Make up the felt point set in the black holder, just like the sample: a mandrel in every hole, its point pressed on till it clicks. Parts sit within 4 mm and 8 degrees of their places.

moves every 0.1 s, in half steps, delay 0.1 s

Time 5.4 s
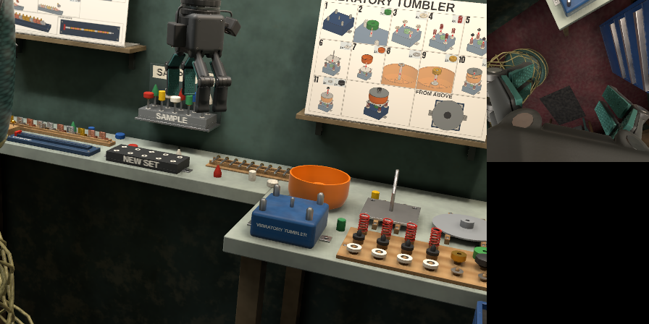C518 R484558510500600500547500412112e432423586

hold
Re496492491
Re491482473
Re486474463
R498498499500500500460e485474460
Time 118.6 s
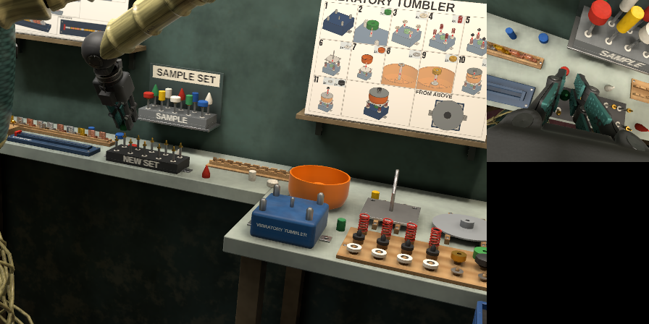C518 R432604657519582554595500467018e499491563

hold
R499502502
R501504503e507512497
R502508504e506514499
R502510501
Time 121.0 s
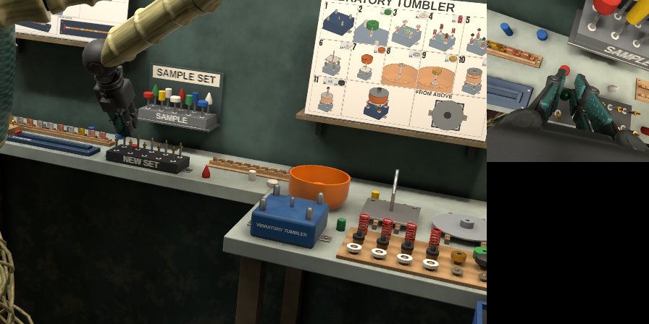C518 R432609657519582554595500467020e500496564

hold
hold
R499496502
R498484499
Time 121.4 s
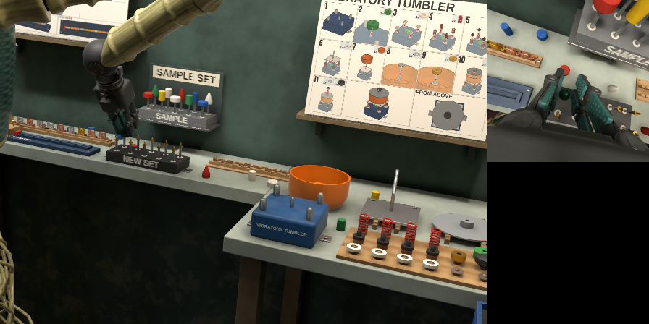C518 R432608658519582554595500467024e500496564

R498470499
R500460500
R496458502e492462490
R486464515e486472510
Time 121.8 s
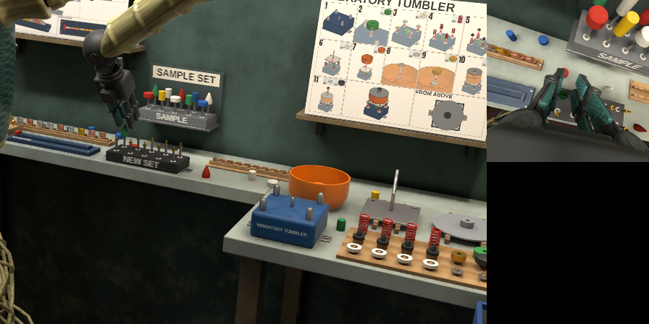C518 R432601657519582554595500467024e499488562

R472476532499500502509e484482537
R455494557e476498575
R440506573e468512603
R431520579498500499500e462524616
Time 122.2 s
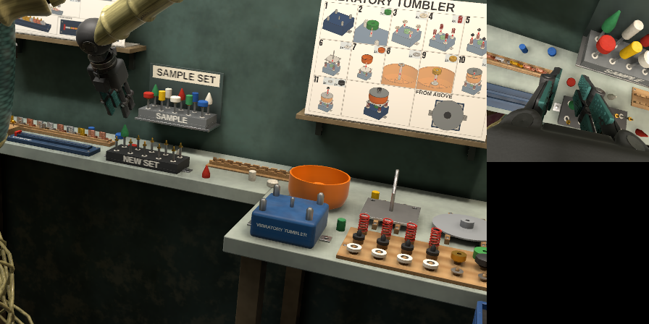C518 R423599668518582554595500467033e494487576

R430526581e459534614
R432536578e459546606
R434544574e455550601
R438550567500500500500e457550591
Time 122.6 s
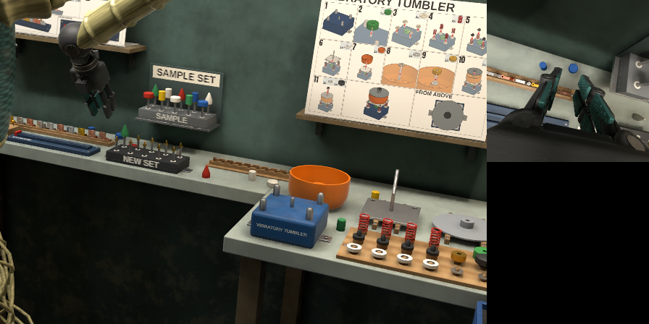C518 R408606685519583553594500467033e484496600

R448546559e459548576
R465536544e472538551
R482526529
R494520517
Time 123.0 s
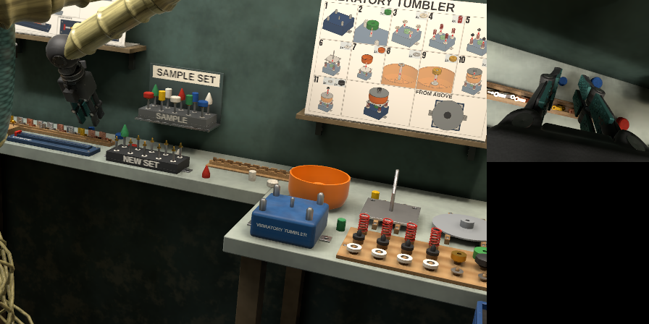C518 R399614695519583553594499467033e477504613

R499516509
R501508506
hold
hold
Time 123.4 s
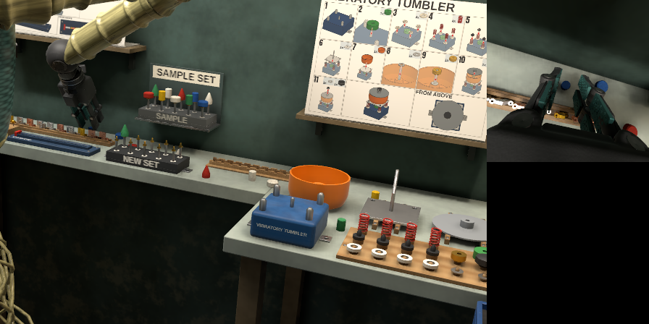C518 R399617697519583553594500467033e476505614

hold
hold
R502508508
R502516515
R504520517
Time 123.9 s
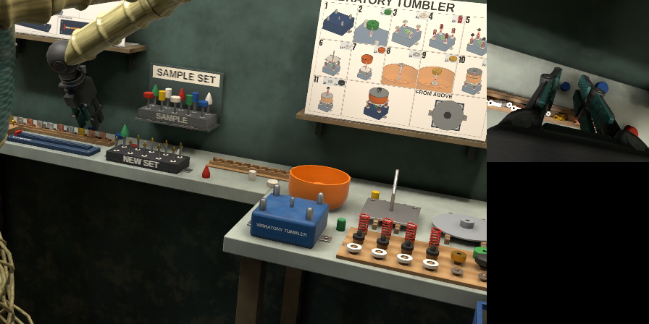C518 R399618698519583553594500467033e476507615

R505520515
R504516509
R503512507
hold
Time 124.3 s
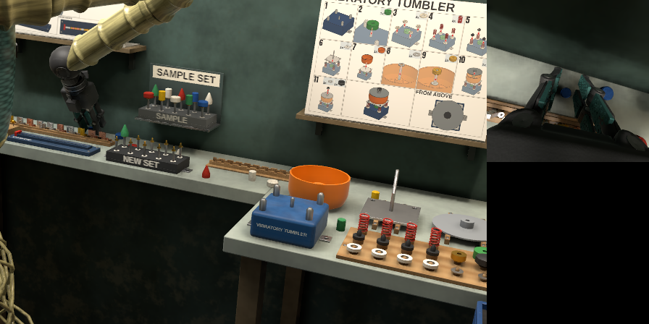C518 R400622701519583553595500467033e475509616

hold
R500500500499500502467
hold
R500500500500500500500
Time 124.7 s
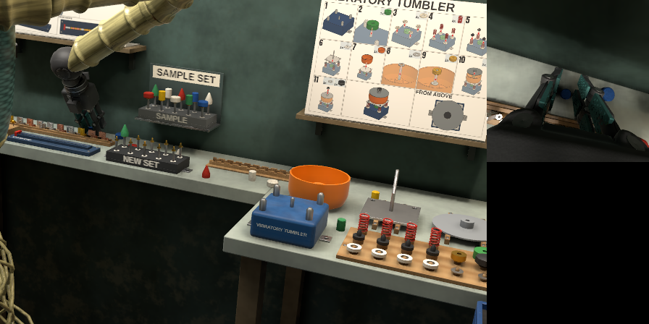C518 R400622701518583553594500467017e475509616

hold
R498496499e501504498
R496484491e504494493
R494468480e505480489
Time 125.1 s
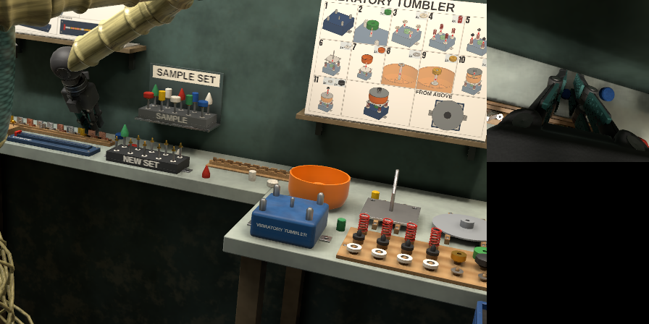C518 R400621700518583553594500467015e476509615

R492452471e506464483
R491444466e511456476
R496428462e510442469
R505418456e516432456
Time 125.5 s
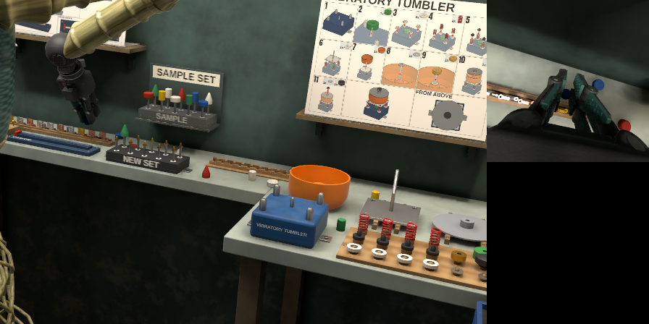C518 R399608693518583553595500467015e478499610

R520420446e524432440
R539432439e532440423
R563460438e543458409
R581484440e549476401
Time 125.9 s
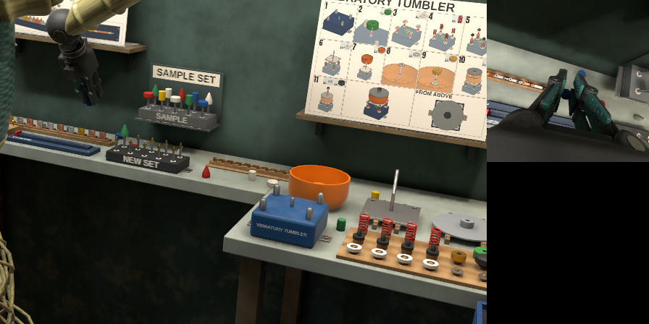C518 R407594681518583553595500467015e485487594

R589500442e548488398
R590504444e542492396
R589504442e540492393
R588502444e533492393
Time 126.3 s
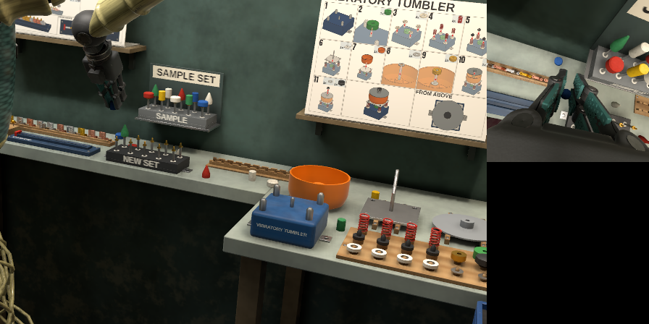C518 R426595668518583553595500468015e495485571

R588504444e528492392
R589504445e522492391
R590504444e517492390
R585504445e511492396
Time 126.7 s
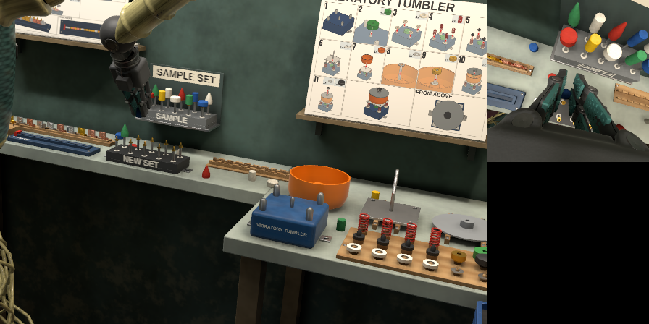C518 R446596656518583553595500467015e500484547

R577506449
R565512458
R541524476
R518534490e511532486
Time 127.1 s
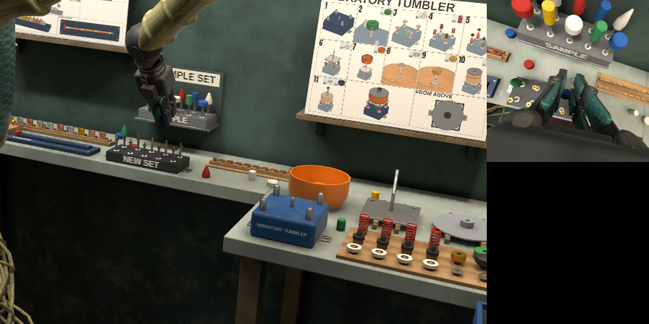C518 R459598647518583553595500468015e501484532

R506532499e511534502
R500524500
hold
hold
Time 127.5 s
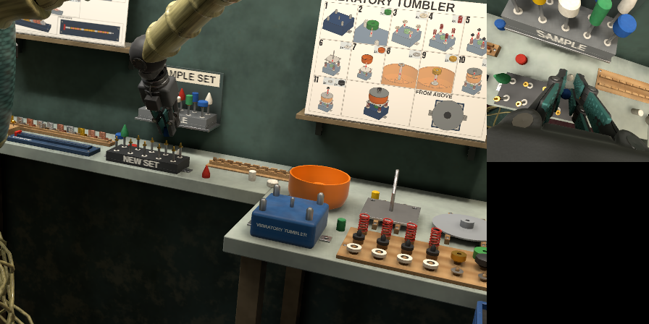C518 R460604647518583553595500467016e503489532

hold
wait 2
R500502500
R500506500
R500510500
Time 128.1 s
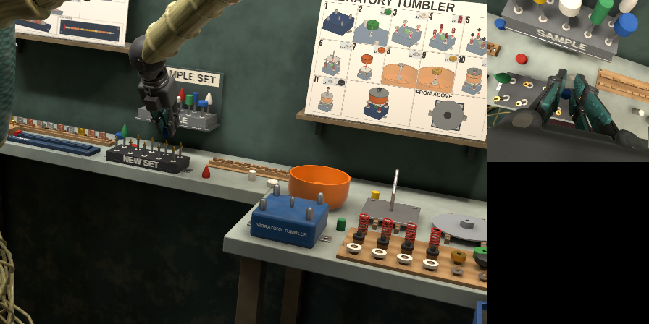C518 R460604647518583553595500467016e503489532

R500510500
R499510502
R499508502
R500508500
